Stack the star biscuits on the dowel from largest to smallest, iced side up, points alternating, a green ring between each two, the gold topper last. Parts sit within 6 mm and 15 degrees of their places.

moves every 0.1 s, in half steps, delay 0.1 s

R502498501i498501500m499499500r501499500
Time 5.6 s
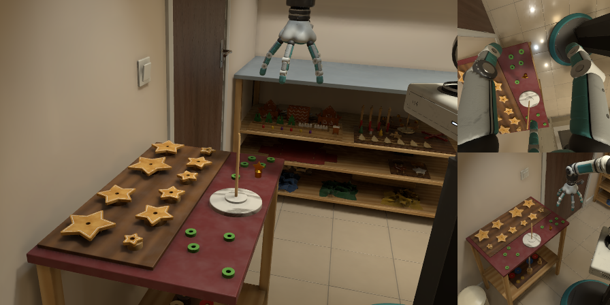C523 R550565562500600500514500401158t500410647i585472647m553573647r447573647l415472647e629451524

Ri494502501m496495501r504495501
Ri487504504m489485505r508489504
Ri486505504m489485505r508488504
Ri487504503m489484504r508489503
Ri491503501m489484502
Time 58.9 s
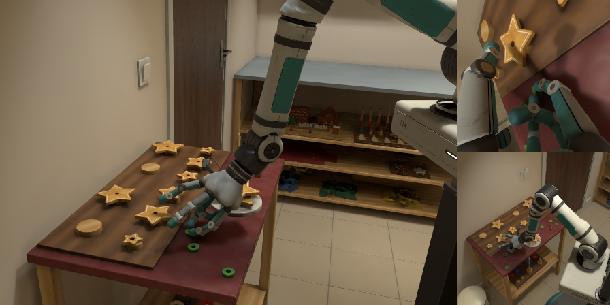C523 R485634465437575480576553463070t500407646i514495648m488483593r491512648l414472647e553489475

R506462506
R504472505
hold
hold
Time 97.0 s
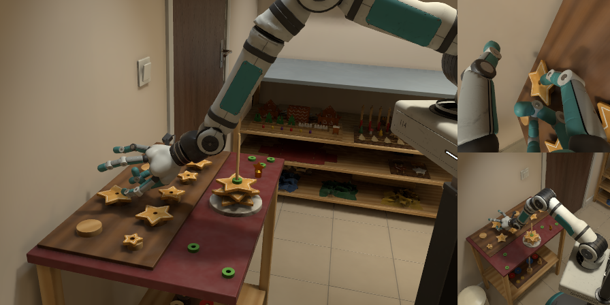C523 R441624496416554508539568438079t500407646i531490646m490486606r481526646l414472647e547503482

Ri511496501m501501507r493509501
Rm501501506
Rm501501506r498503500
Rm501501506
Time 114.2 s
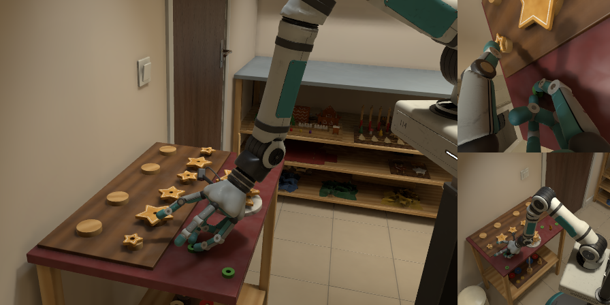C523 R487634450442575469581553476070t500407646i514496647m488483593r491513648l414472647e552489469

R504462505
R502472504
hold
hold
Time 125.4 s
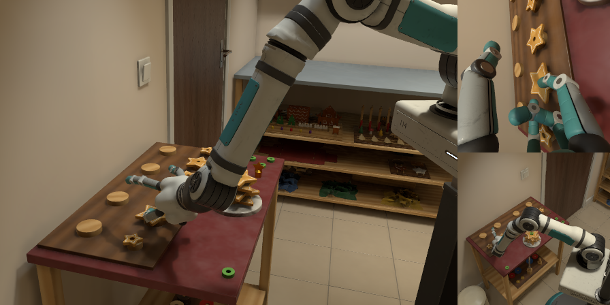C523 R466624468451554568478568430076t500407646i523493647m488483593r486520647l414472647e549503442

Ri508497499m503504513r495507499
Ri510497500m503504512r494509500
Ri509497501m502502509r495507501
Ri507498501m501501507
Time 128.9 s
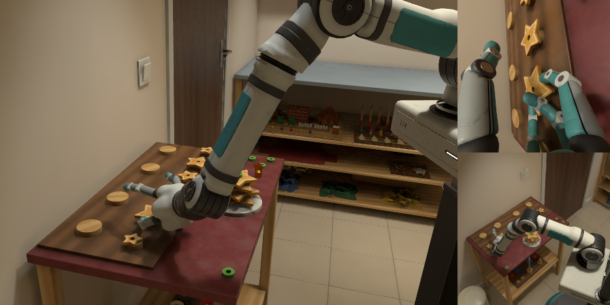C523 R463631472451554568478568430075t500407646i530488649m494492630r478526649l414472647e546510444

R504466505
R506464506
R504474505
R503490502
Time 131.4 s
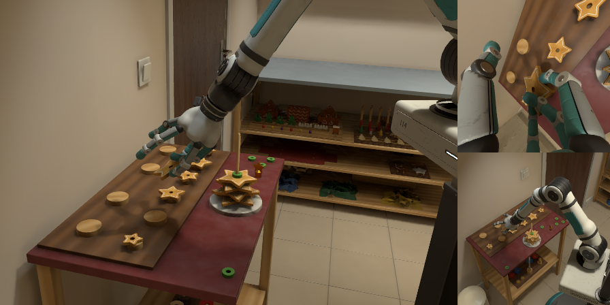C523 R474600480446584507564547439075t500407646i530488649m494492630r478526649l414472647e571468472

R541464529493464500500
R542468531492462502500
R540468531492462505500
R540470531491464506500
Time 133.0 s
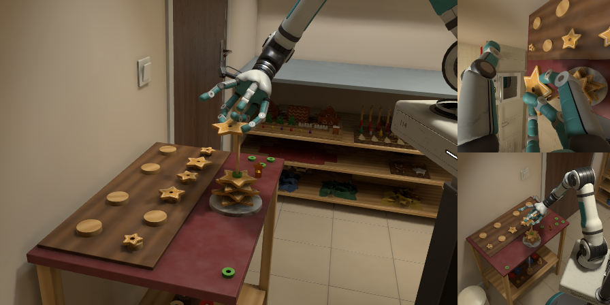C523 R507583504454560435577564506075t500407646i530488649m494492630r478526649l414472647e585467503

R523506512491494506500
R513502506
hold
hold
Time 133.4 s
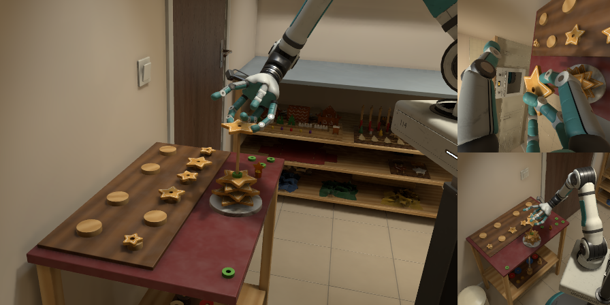C523 R512584507455554429573568506075t500407646i530488649m494492630r478526649l414472647e585470508

hold
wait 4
R502498497500498500500
hold
hold
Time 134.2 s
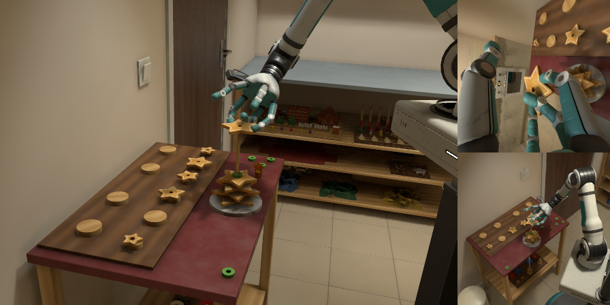C523 R512584507456554429573568506075t500407646i530488649m494492630r478526649l414472647e585470508

hold
R502506497
R502512497
R502514497
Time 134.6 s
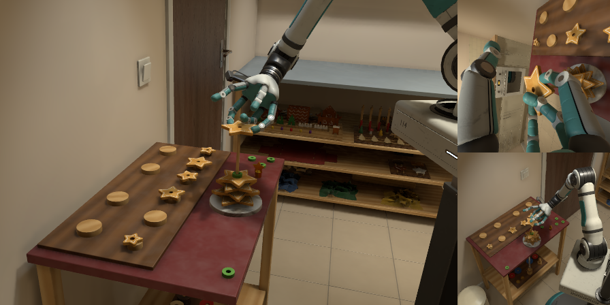C523 R512586506456554428573568506075t500407646i530488649m494492630r478526649l414472647e584471509

R501512498
R503512499
R503512499
R503516499
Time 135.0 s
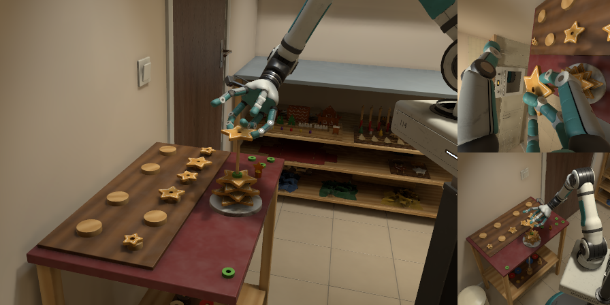C523 R512589506456554428573568506075t500407646i530488649m494492630r479526649l414472647e583472510

R501522498
R501534498
R503546499
R503556499
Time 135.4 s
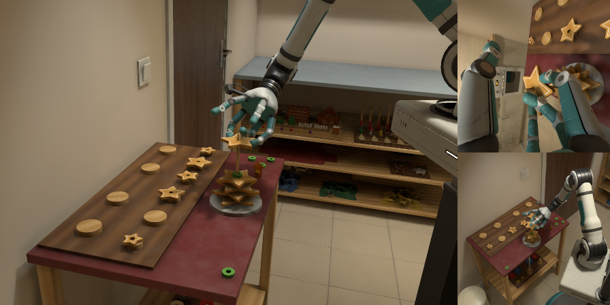C523 R512595506456554428573568506075t500407646i530488649m494492630r479526649l414472647e581475512

R503558499
R501554498
R501548498
R503540499
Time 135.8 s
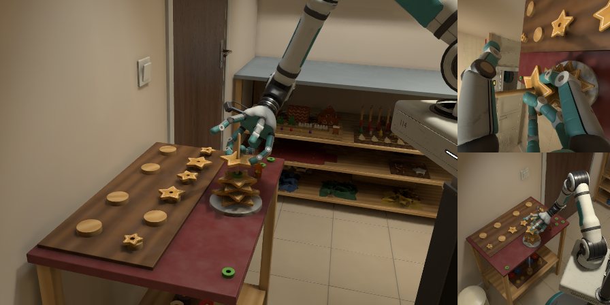C523 R512607506456554428573568506075t500407646i530488649m494492630r479526649l414472647e576483517

R503532499
R503522499
R501512498
hold
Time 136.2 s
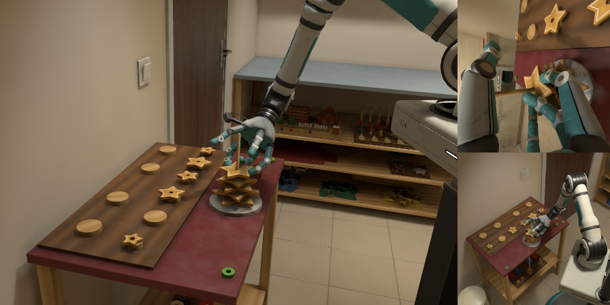C523 R512614506456554428573568506075t500407646i530488649m494492630r479526649l414472647e573489520

hold
R503498499
hold
Ri508498500m497496492r497504500
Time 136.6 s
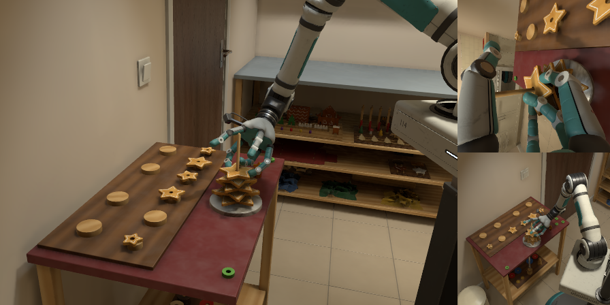C523 R512615506456554428573568506075t500407646i530488649m494492630r479526649l414472647e573489520

Ri510497500m494491487r495507500
Rm494492487r493509500
Ri508498500m496494489r496507500
Ri502500499m498497492r500502499
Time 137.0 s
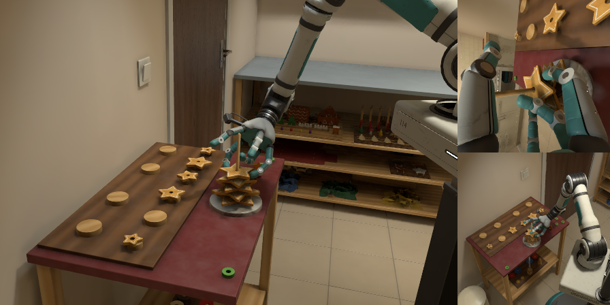C523 R512615506456554428573568506088t500407646i539486649m488484616r473534649l414472647e573489520

Ri499501498m499498493r503499498
Ri498502498m499499493
Rm499499494
Rm500500494
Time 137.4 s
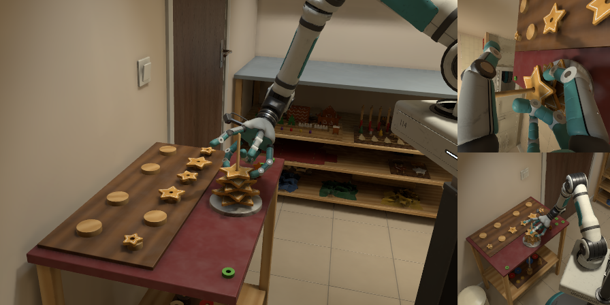C523 R512615506456554428573568506088t500407646i538487647m487482609r476533648l414472647e573489520

Rm500500494r500500499
Rm500500494
Rm500500494
Rm500500494
R503496499m500500494
R503484499m501501494
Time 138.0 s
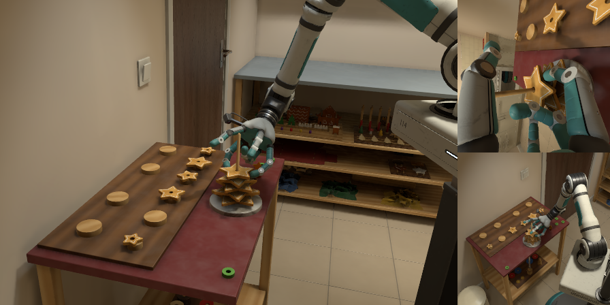C523 R512615506456554428573568506088t500407646i538487647m487482598r476533646l414472647e573489520

R503472502
R509462512503500499500
R515458526504502498500
R524462545507502497500
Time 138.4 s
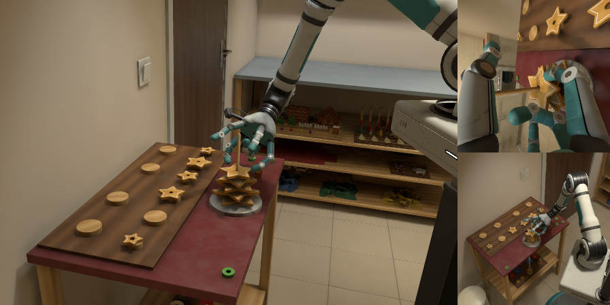C523 R513608508456555429574567507087t500407646i538488647m488483593r476533646l414472647e577484518

R531472564508502495500
R536488579508502495500
R540502588508502495500
R542516592508502495500
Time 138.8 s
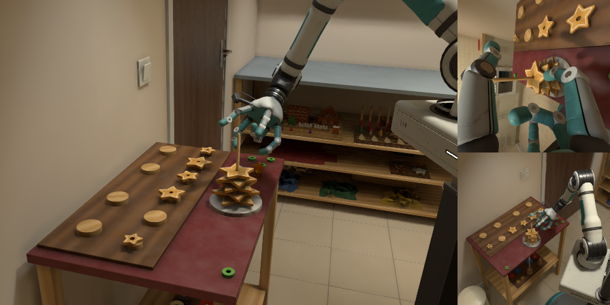C523 R518604521456560433575565509087t500407646i538488647m488483593r476533646l414472647e582481521

R542526592508504495500
R540532588506504494500
R539536585506502494500
R539540585508502495500
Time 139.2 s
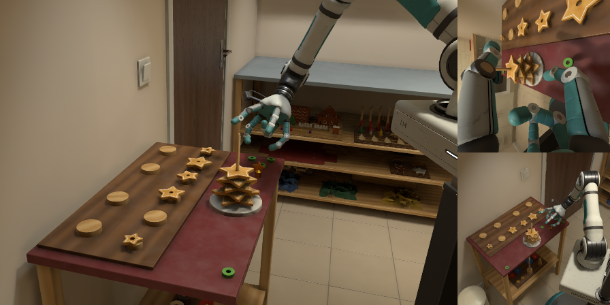C523 R527610541457564437578562510087t500407646i538488647m488483593r476533646l414472647e587487530

R539540585508502495500
R539540585508502495500
R538538584510504495500
R537536581510504495500
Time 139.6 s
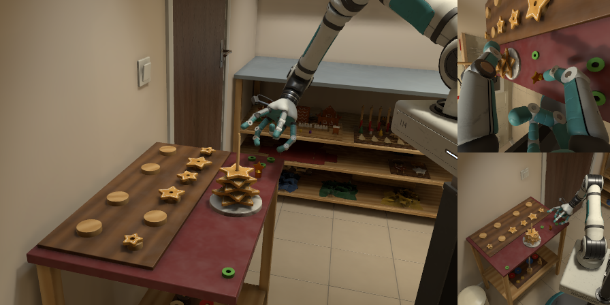C523 R535619560459569440580559512087t500407646i538488647m488483593r476533646l414472647e591498539

R536534576509504494500
R530530565508504495500
R524522552507502497500
R518516537505502496500
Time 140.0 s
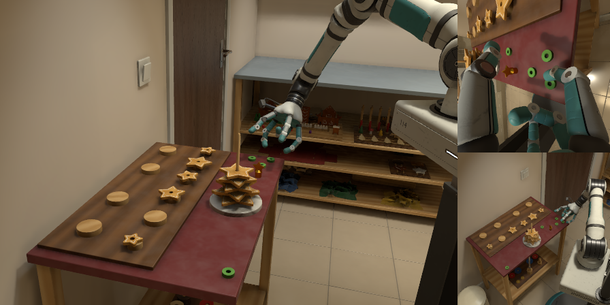C523 R543627577460573445583555513087t500407646i538488647m488483593r476533646l414472647e595508545

R511510521
R506504509503500499500
hold
hold
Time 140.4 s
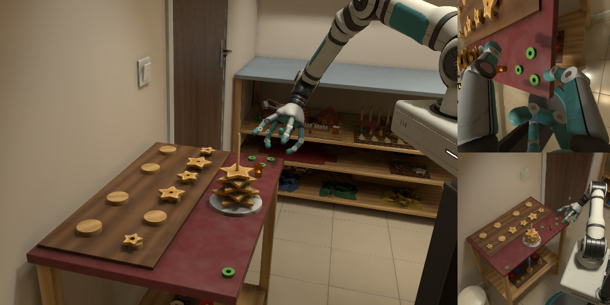C523 R545629583461575447584553513087t500407646i538488647m488483593r476533646l414472647e597512547

hold
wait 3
R498498499
hold
hold
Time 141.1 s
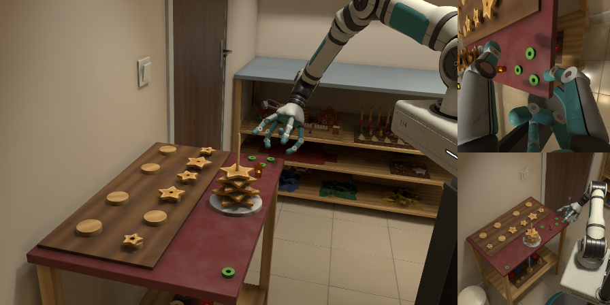C523 R545629583461575448584553513087t500407646i538488647m488483593r476533646l414472647e597512547

hold
R492504486
R482510475
R479516473
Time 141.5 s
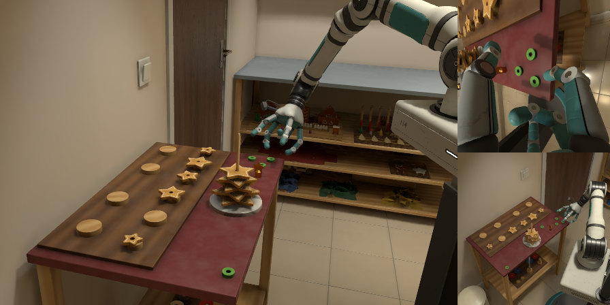C523 R544630581461575447584553513087t500407646i538488647m488483593r476533646l414472647e596512547

R481520474
R488518481
R494512491
hold
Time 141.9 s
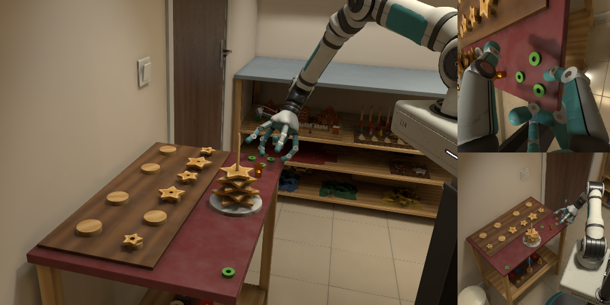C523 R540635577461575448584553513087t500407646i538488647m488483593r476533646l414472647e593513546

R501500498
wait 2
Ri490503500r506492500
Ri493502502r505494502
Ri493502502r505494502
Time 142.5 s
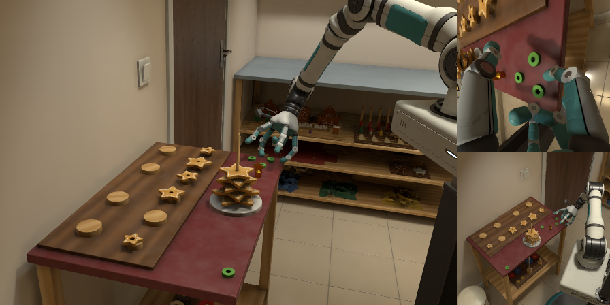C523 R540635577461575448584553513086t500407646i537488647m488483593r477532647l414472647e593513546

Ri493502501r505494501
Ri493503501r505494501
Ri493503501r504494501
Ri492503500r505493500
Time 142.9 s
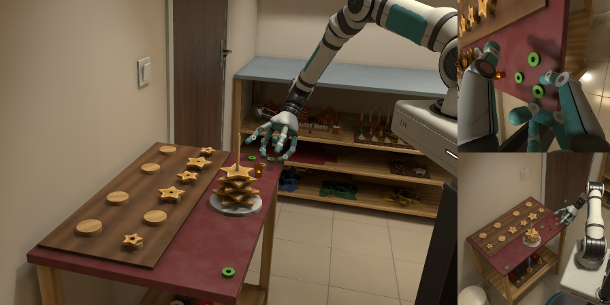C523 R540635577461575448584553513080t500407646i528491649m488483593r483524649l414472647e593513546

Ri490503498r506491498
Ri489503497r507490497
Rr505493498
hold
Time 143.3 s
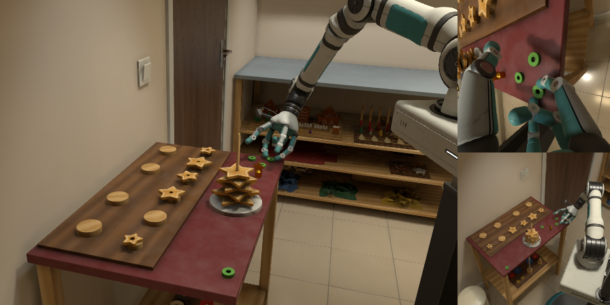C523 R540635577461575448584553513073t500407646i518494648m488483593r489515648l414472647e593513546

hold
R501490498i498501499
R499480497i496502499r502498499
R499466495i495503498r502497498
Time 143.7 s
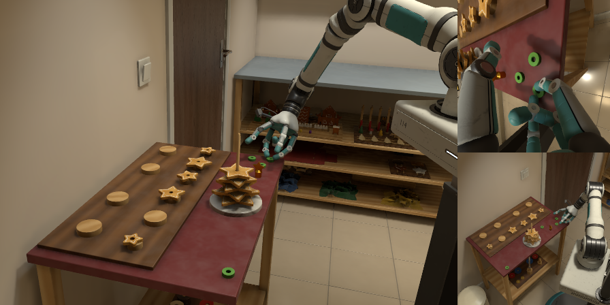C523 R540634577461575448584553513070t500407646i515495647m488483593r491512647l414472647e593513546

R500462493i494503498r503496497
R500474496i494504497r504496497
R500490496i494504496r505496496
hold
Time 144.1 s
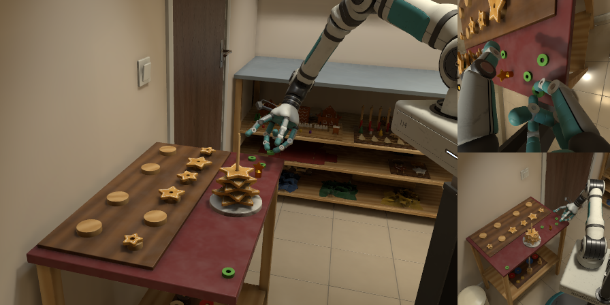C523 R540628576461576448584553513070t500407646i514495648m488483593r490512647l414472647e594507544

hold
R499486497
R500472493500498500500
R494458482
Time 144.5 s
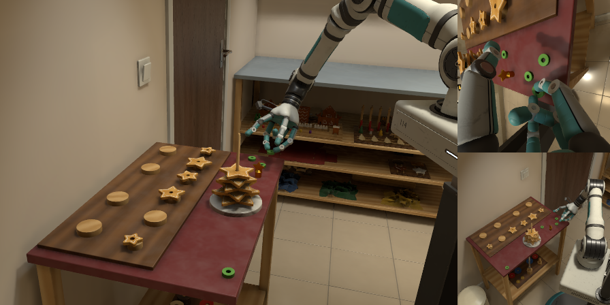C523 R539626576461575448584553514070t500407646i514496647m488483593r490512647l414472647e594505543

R490454470500496500500
R484446457
R480444445500496500500
R475440433
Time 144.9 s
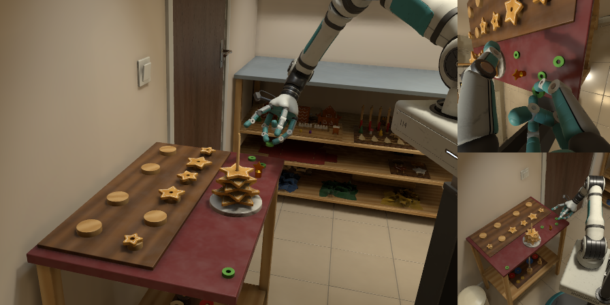C523 R537618570462576447583553515070t500407646i514496647m488483593r490512647l414472647e593497539

R470440426
R469440420499498502500
R468444417497496501500
R468446417498496499500
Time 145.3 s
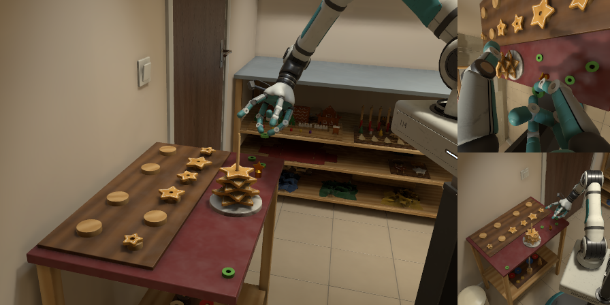C523 R530604553462576446583553517070t500407646i514496647m488483593r490512647l414472647e590480526

R467448416
R467448416
R468450415499498502500
R466454414499496502500
